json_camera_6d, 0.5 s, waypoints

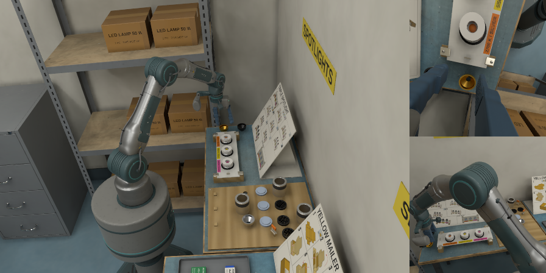R 75 -77 1928, 9 81 58, -99 2 13, 58. Base. Camera 1183, -10 -80 -60
{"arm": {"position": [0.075, -0.077, 1.928], "rotation": [-0.089, 0.583, -0.807, -0.992, 0.025, 0.127], "gripper": 0.058}, "base": [0.000, 0.000, 0.000]}

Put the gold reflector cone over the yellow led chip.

{"arm": {"position": [0.077, -0.067, 1.976], "rotation": [-0.008, 0.592, -0.806, -0.996, 0.071, 0.061], "gripper": 0.058}, "base": [0.000, 0.000, 0.000]}
